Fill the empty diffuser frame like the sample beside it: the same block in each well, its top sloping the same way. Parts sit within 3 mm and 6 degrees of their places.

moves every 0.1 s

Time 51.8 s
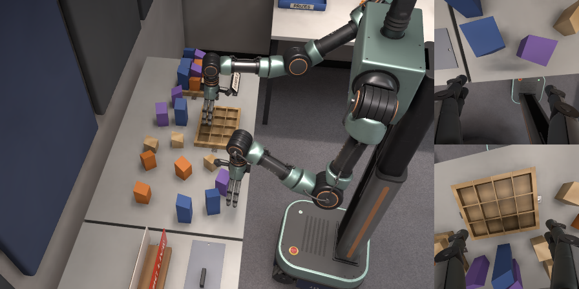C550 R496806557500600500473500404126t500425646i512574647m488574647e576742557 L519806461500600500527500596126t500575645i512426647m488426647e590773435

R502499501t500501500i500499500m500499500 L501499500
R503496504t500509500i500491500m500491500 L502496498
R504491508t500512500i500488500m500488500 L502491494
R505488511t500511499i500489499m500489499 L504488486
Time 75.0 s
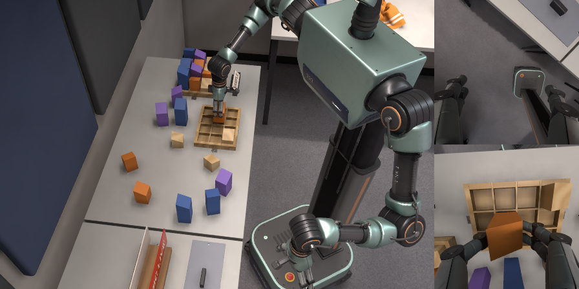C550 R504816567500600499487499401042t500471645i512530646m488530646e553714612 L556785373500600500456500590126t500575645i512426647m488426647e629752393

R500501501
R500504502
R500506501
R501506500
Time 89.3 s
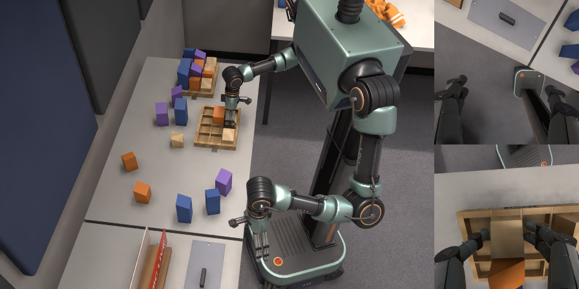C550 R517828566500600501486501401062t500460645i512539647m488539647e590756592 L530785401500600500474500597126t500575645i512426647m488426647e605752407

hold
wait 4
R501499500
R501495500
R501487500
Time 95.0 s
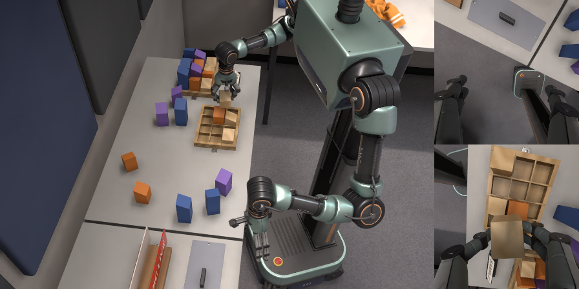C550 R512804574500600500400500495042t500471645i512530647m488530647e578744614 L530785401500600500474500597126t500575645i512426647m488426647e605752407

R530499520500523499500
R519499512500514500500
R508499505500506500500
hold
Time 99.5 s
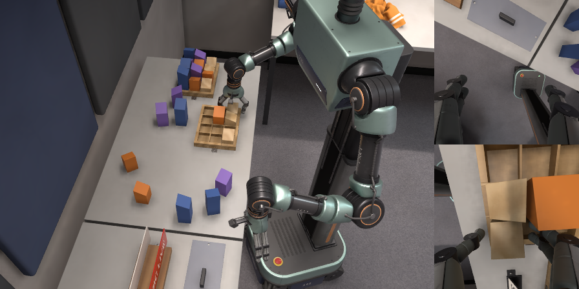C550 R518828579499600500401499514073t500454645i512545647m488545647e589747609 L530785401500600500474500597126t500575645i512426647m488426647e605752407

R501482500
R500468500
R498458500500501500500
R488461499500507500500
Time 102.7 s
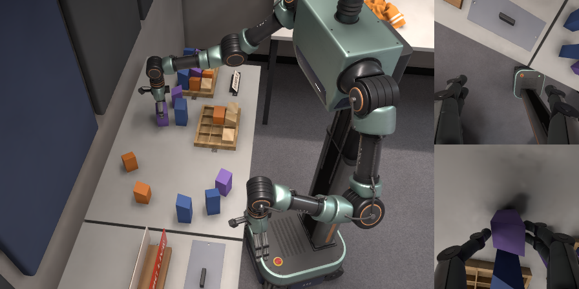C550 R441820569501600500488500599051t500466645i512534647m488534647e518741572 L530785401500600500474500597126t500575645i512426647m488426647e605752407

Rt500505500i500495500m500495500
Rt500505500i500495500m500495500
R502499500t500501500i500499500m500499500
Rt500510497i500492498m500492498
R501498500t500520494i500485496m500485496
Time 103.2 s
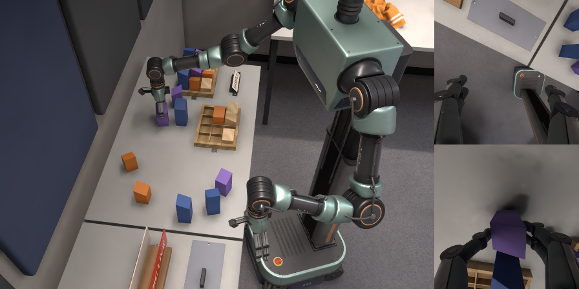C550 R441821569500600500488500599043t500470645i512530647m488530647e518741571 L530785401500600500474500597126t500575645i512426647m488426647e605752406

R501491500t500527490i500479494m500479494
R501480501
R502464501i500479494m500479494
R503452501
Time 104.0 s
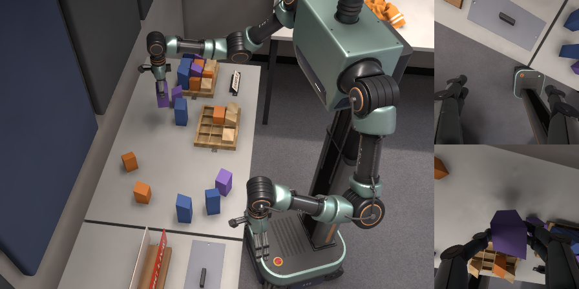C550 R445790570499600500485500599042t500471645i512530647m488530647e523744579 L530785401500600500474500597126t500575645i512426647m488426647e605752406

R533477506500482499500
R546489508500473499500
R555497509500468500500
R558499510500466500500
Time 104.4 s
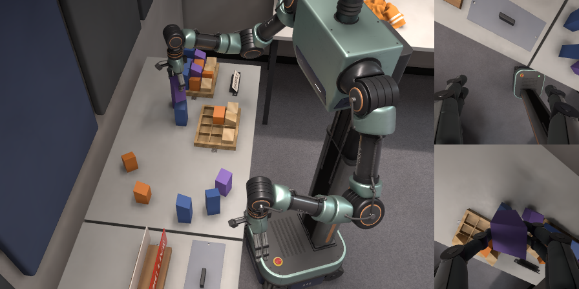C550 R464785573499600500449499586042t500471645i512530647m488530647e536748592 L530785401500600500474500597126t500575645i512426647m488426647e605752406

R558501511500465499500
R556504510500465499500
R556510509500464499500
R554514508499465499500
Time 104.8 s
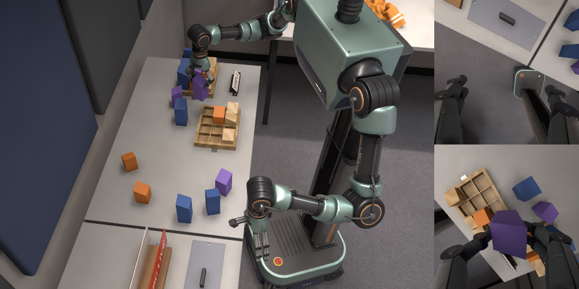C550 R487788577499600501413499550042t500471645i512530647m488530647e554743612 L530785401500600500474500597126t500575645i512426647m488426647e605752407

R552515508499467499500
R547514508499471500500
R536511505499478500500
R522506503500488499500
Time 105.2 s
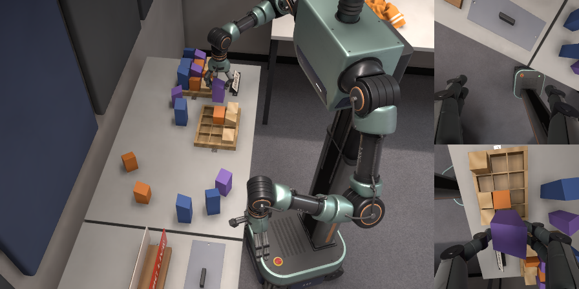C550 R504794580499600500401499515042t500471645i512530647m488530647e565727629 L530784401500600500474500597126t500575645i512426647m488426647e605752407

R510502501500495499500
hold
hold
hold
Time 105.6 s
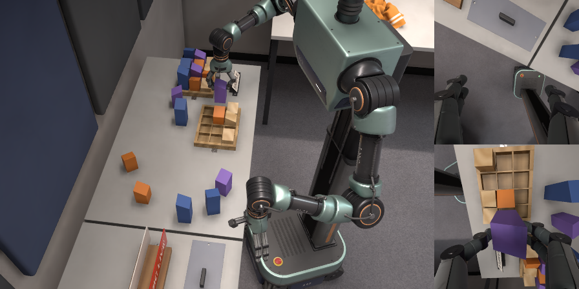C550 R505794580500600500401500513042t500471645i512530647m488530647e566725631 L530785401500600500474500597126t500575645i512426647m488426647e605752407

R503503501500500501500
R503509502
R502518501500500501500
R500526500
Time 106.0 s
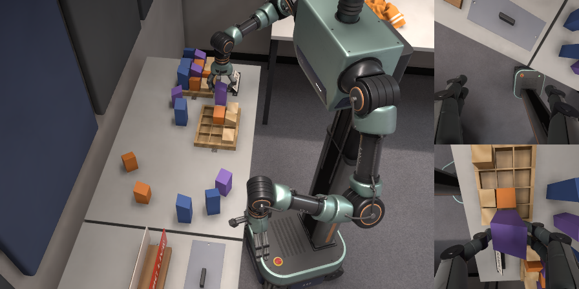C550 R506800581499600500401499513042t500471645i512530647m488530647e569728628 L530785401500600500474500597126t500575645i512426647m488426647e605752407

R500530500
R501529500
R501523500
R501517500
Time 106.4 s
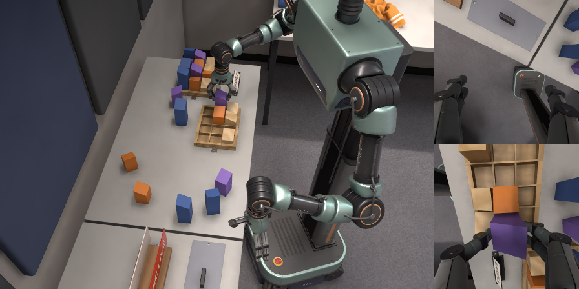C550 R505810580499600500401499513042t500471645i512530647m488530647e575740618 L530785401500600500474500597126t500575645i512426647m488426647e605752407

R501508500
hold
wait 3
R501500500
R501502500
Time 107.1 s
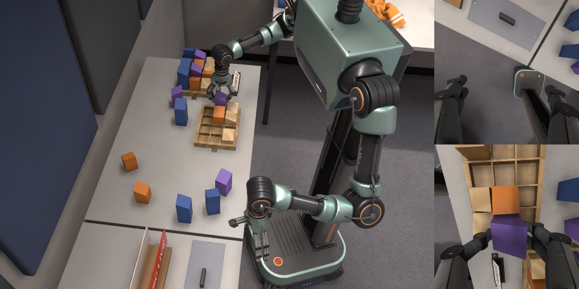C550 R505813580499600500401499513042t500471645i512530647m488530647e576742616 L530785401500600500474500597126t500575645i512426647m488426647e605752407

R501506500
R501508500
R501510500
R501511500
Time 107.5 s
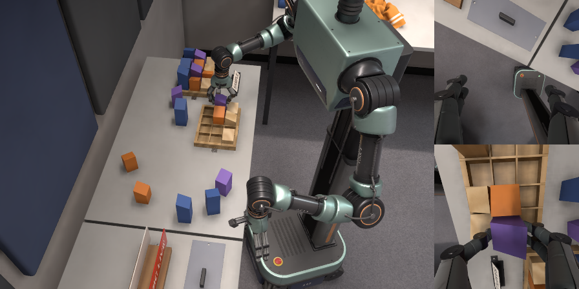C550 R505816580499600500401499513042t500471645i512530647m488530647e577744614 L530785401500600500474500597126t500575645i512426647m488426647e605752407

R501507500
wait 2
Rt500519494i500484496m500483496
Rt500507499i500494499m500494499
Rt500499500i500501500m500501500
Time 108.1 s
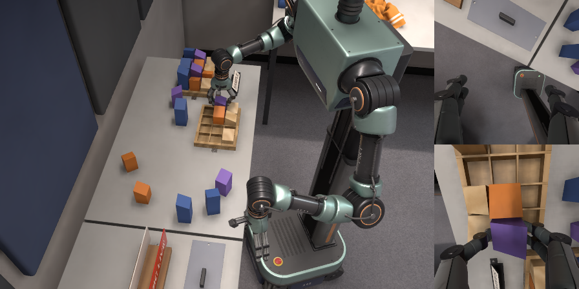C550 R505819581499600500401499513042t500471645i512530647m488530647e578746612 L530785401500600500474500597126t500575645i512426647m488426647e605752407

Rt500498500i500502500m500502500
Rt500497500i500503500m500503500
Rt500496500i500504500m500504500
Rt500489500i500510500m500510500
Ri500508500
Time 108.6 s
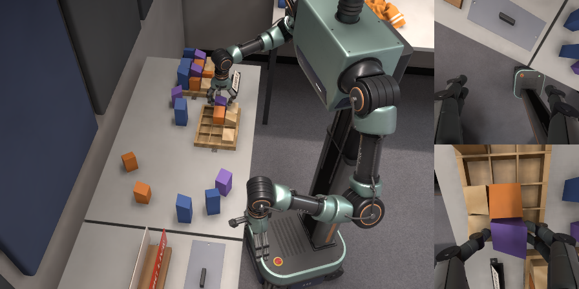C550 R505818581499600500401499513059t500462645i512538647m488538647e578745612 L530785401500600500474500597126t500575645i512426647m488426647e605752407

Ri500506500m500506500
hold
hold
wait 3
R501497500
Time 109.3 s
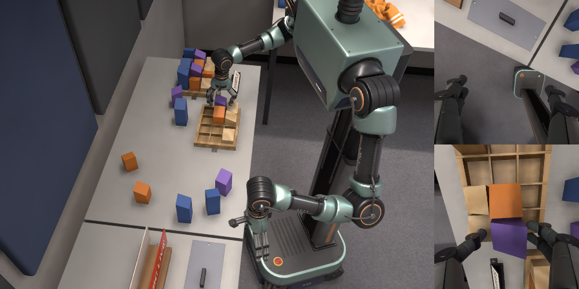C550 R505818580499600500401499513067t500457645i512542647m488542647e578746612 L530785401500600500474500597126t500575645i512426647m488426647e605752407

R501491500
R501484500
R499474500500502500500
R495467499500505500500
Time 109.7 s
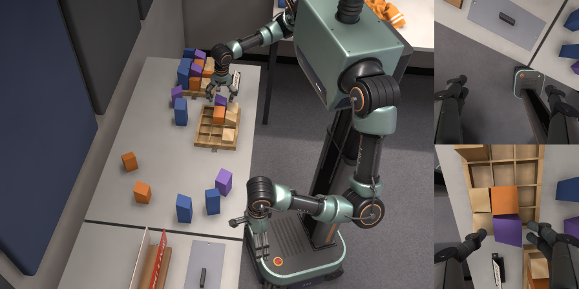C550 R505811580499600500401499515067t500457645i512542647m488542647e576742616 L530785401500600500474500597126t500575645i512426647m488426647e605752407

R484471497500517500500
R474481494500529500500
R465488491500538500500
R462492491500540500500
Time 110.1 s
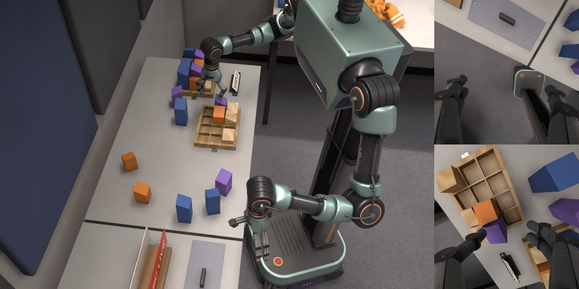C550 R495804578499600500412499548067t500457645i512542647m488542647e567745613 L530785401500600500474500597126t500575645i512426647m488426647e605752407

R461494491500542500500
R461495491500543500500
R462496491500542500500
R461497491500542500500
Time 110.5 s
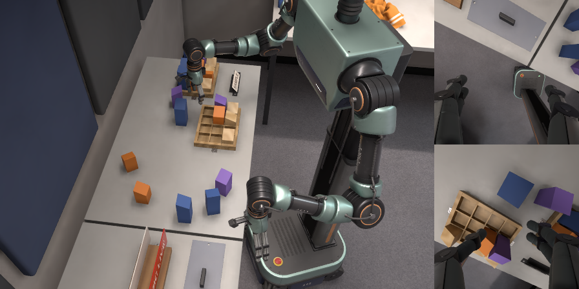C550 R477802574500600500461500592067t500457645i512542647m488542647e554752599 L530785401500600500474500597126t500575645i512426647m488426647e605752407

R461499491500542500500
R464499492501539500500
R473499494501529501500
R482499496500517501500
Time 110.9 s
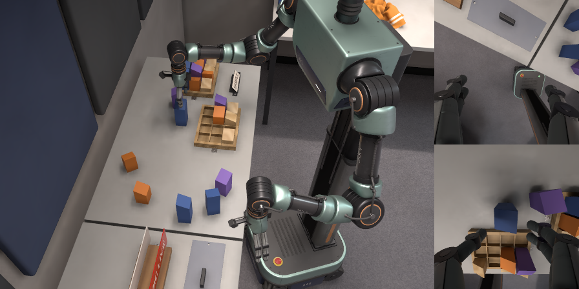C550 R464802571501600501506499600067t500457645i512542647m488542647e541752587 L530785401500600500474500597126t500575645i512426647m488426647e605752407

R493499499500507501500
hold
R502499500
hold
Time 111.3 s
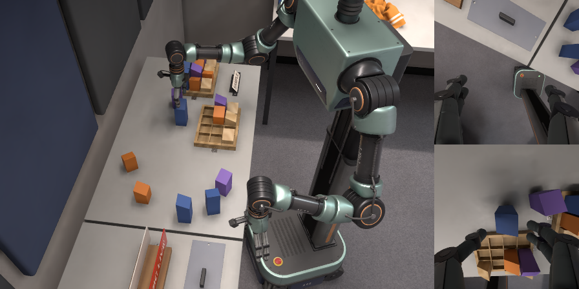C550 R462802570500600500512499599067t500457645i512542647m488542647e539752586 L530785401500600500474500597126t500575645i512426647m488426647e605752407

hold
hold
R500506500500501500500t500505501i500495500m500495500
R500514500
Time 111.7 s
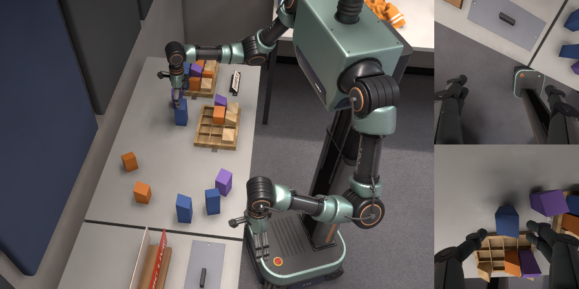C550 R462803570500600501512499599066t500458645i512541647m488541647e539752586 L530785401500600500474500597126t500575645i512426647m488426647e605752407

R501523500499501501500t500505500i500495500m500495500
R501528500t500505500i500495500m500495500
R501524501t500505500i500495500m500495500
R501516500t500505500i500495500m500495500
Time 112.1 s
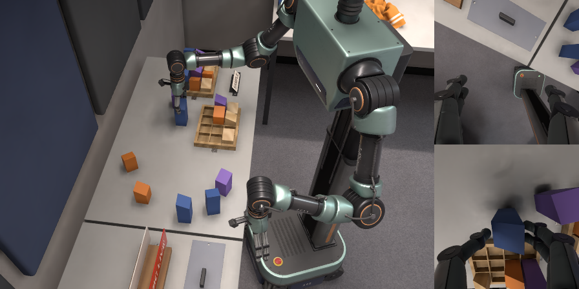C550 R461813570500600500513500599053t500465646i512535647m488535647e540753583 L530785401500600500474500597126t500575645i512426647m488426647e605752407

R501507500t500505500i500495500m500495500
Rt500505500i500495500m500495500
Rt500505500i500495500m500495500
Rt500505499i500496499m500496499
Rt500515495i500489497m500489497
Rt500524492i500482495m500482495
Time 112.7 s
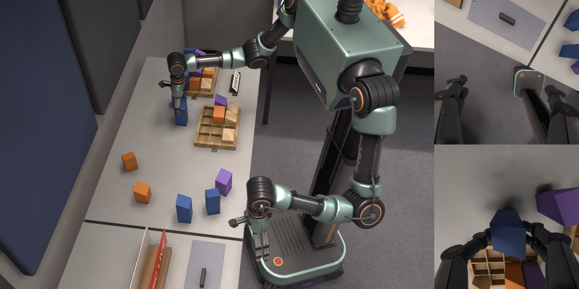C550 R461815570500600500513500599043t500470645i512530647m488530647e540754583 L530785401500600500474500597126t500575645i512426647m488426647e605752407

R501492501t500527490i500480494m500479494
R502483501500498500500i500479494m500478494
R506475502500489500500
R511471504500478500500
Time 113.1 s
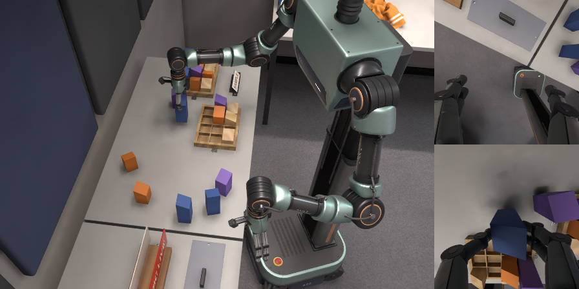C550 R463808570500600500503500600042t500471645i512530647m488530647e541753585 L530785401500600500474500597126t500575645i512426647m488426647e605752407

R514475505500468500500
R515481505500461500500
R514486505500458500500
R513488505500457500500
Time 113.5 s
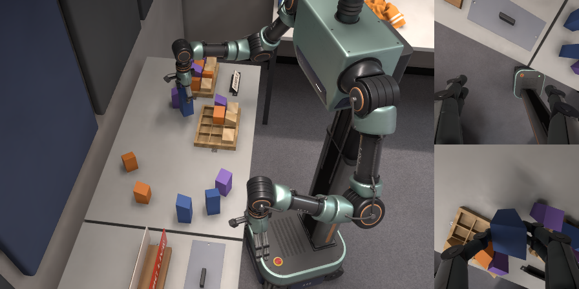C550 R468801573499600500450500587042t500471645i512530647m488530647e545752592 L530785401500600500474500597126t500575645i512426647m488426647e605752407

R514487506500456500500
R514487505500457499500
R515487505500457500500
R514487505500457500500
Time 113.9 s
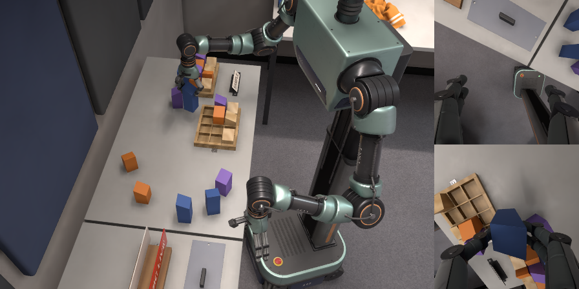C550 R474796575500600500409500542042t500471645i512530647m488530647e548751598 L530785401500600500474500597126t500575645i512426647m488426647e605752407

R515487506500457500500
R514487506500457500500
R514488505500457500500
R513487505500458500500
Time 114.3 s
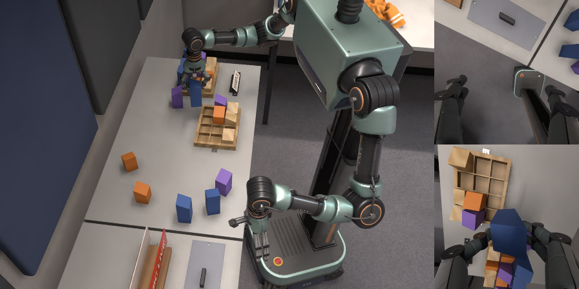C550 R478792577500600500401500489042t500471645i512530647m488530647e552747606 L530785401500600500474500597126t500575645i512426647m488426647e605752407

R514487505500457499500
R515487505500457499500
R515488505500457500500
R515488506500457500500
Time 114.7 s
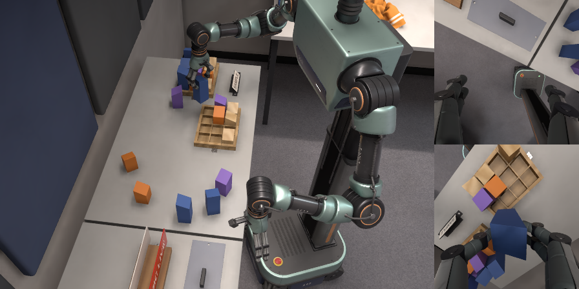C550 R484787579500600500425500434042t500471645i512530647m488530647e554741615 L530785401500600500474500597126t500575645i512426647m488426647e605752407

R516489506500456500500
R516491506500458500500
R515493505500465500500
R514495505500473500500
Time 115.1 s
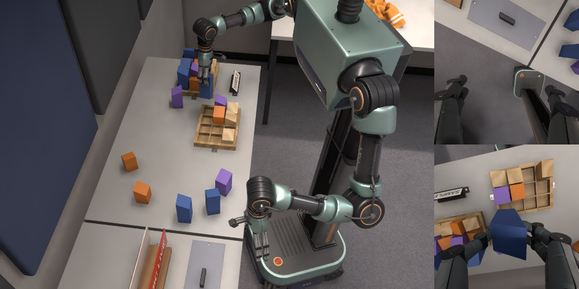C550 R490784581500600500474500404042t500471645i512530647m488530647e556730625 L530785401500600500474500597126t500575645i512426647m488426647e605752407

R509497503500485499500
hold
hold
hold
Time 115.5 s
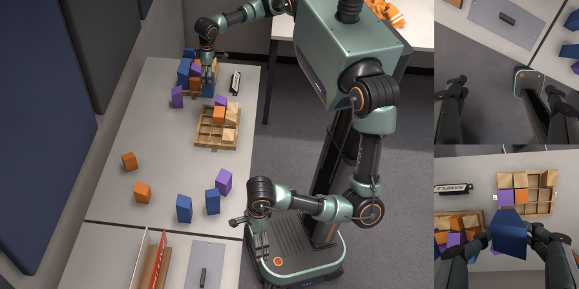C550 R492783582501600500487500401042t500471645i512530647m488530647e556727628 L530785401500600500474500597126t500575645i512426647m488426647e605752407

R502503500499501501500
R502509501498501501500
R502523501
R501536501
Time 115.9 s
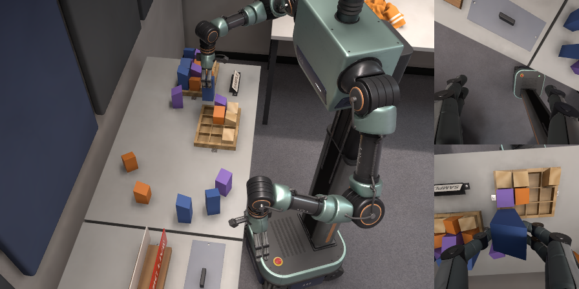C550 R492790582500600498486498401042t500471645i512530647m488530647e559729627 L530785401500600500474500597126t500575645i512426647m488426647e605752407

R501543500
R501542499
R502532499
R502519500
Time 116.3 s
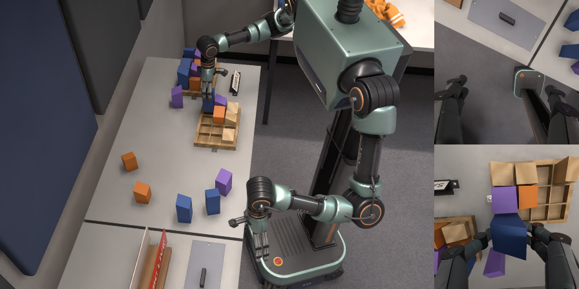C550 R492806582500600498486499401042t500471645i512530647m488530647e564742616 L530785401500600500474500597126t500575645i512426647m488426647e605752407

R502508501
hold
hold
hold
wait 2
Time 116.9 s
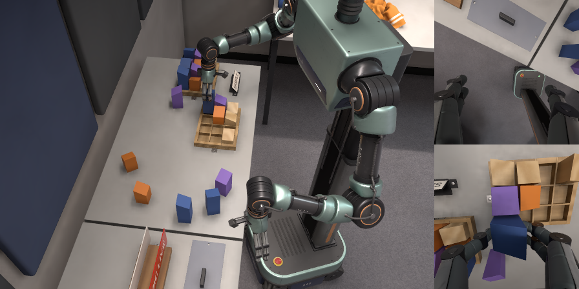C550 R492807582500600499486499401042t500471645i512530647m488530647e565744615 L530785401500600500474500597126t500575645i512426647m488426647e605752407

R500498499
hold
hold
R501498500
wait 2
R502500501
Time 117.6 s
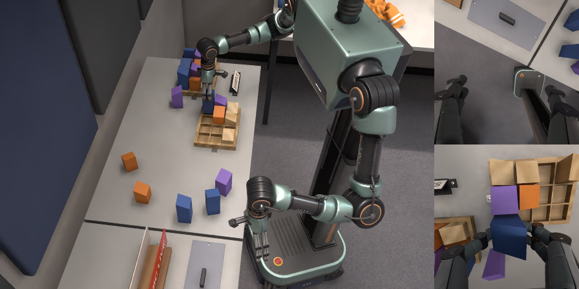C550 R492807582500600499486499401042t500471645i512530647m488530647e565744614 L530785401500600500474500597126t500575645i512426647m488426647e605752407

R502502502500499500500
R502506501
R501509500
R501511500
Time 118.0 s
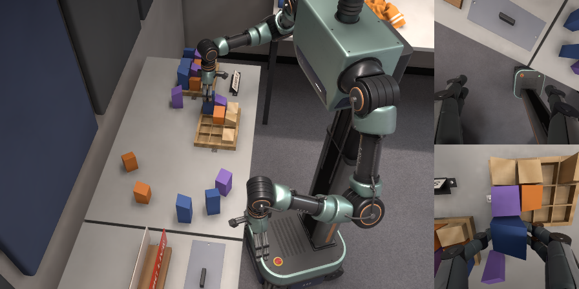C550 R492810582500600499487499401042t500471645i512530647m488530647e566745613 L530785401500600500474500597126t500575645i512426647m488426647e605752407

R501510500
R501506500
hold
hold
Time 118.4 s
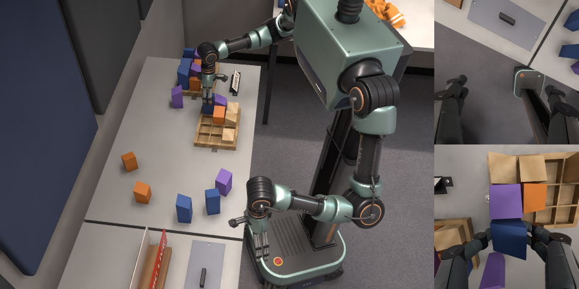C550 R492813582500600499487499401042t500471645i512530647m488530647e566746611 L530785401500600500474500597126t500575645i512426647m488426647e605752407

hold
Rt500513497i500489498m500489498
Rt500500501i500499500m500499500
Rt500499500i500501500m500501500
Rt500498500i500503500m500503500
Rt500497499i500504500m500504500
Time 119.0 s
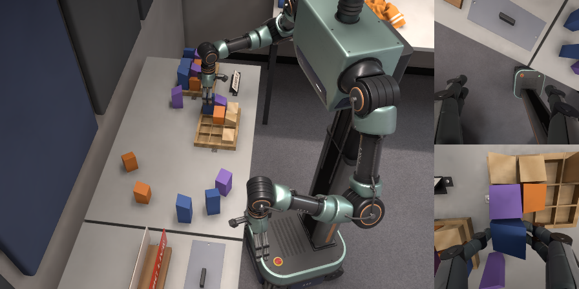C550 R492813582500600499487499401046t500468646i512532647m488532647e566746611 L530785401500600500474500597126t500575645i512426647m488426647e605752407

Rt500492500i500508500m500508500
Rt500489500i500510500m500510500
Ri500507500m500507500
hold
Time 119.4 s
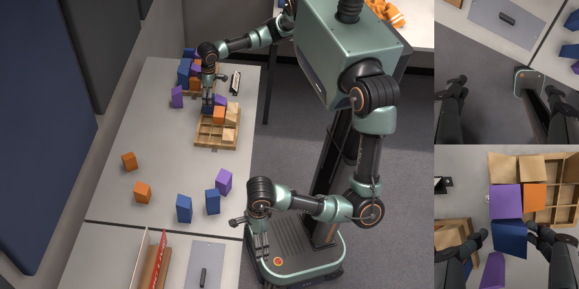C550 R492813582500600499487499401065t500458646i512541647m488541647e566746611 L530785401500600500474500597126t500575645i512426647m488426647e605752407

hold
hold
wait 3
R501495500
R501489500
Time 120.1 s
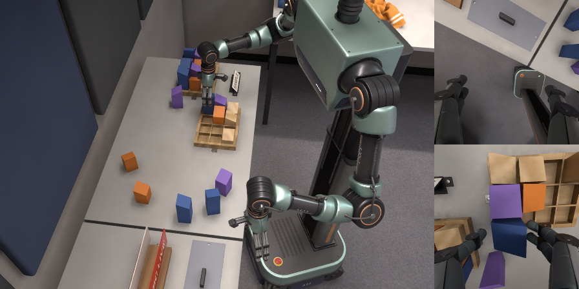C550 R492812582500600499487499401068t500457646i512542647m488542647e566746612 L530785401500600500474500597126t500575645i512426647m488426647e605752407

R501480500
R499470502
R492470504500499500500
R482478508500497500500
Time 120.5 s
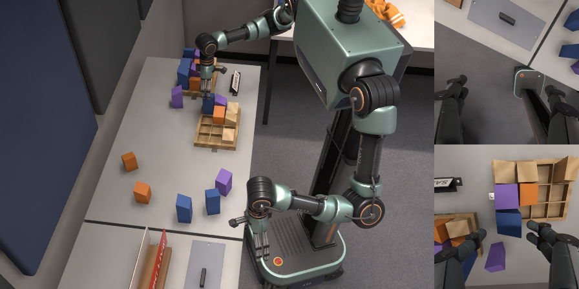C550 R491802583500600499487499401068t500457646i512542647m488542647e563741617 L530785401500600500474500597126t500575645i512426647m488426647e605752407

R471488513500495500500
R461496517500493500500
R455502520500492500500
R455509520501492501500
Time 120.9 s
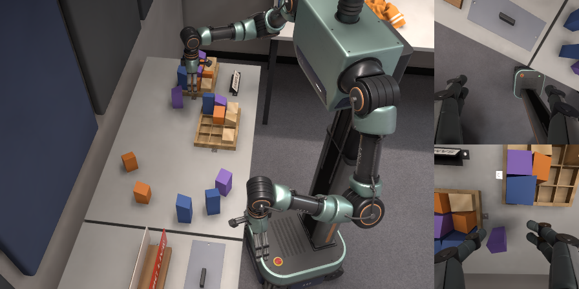C550 R473801591501600498498498400068t500457646i512542647m488542647e552742613 L530785401500600500474500597126t500575645i512426647m488426647e605752407

R458513519501493501500
R462515517501493501500
R470513514501494501500
R480509509
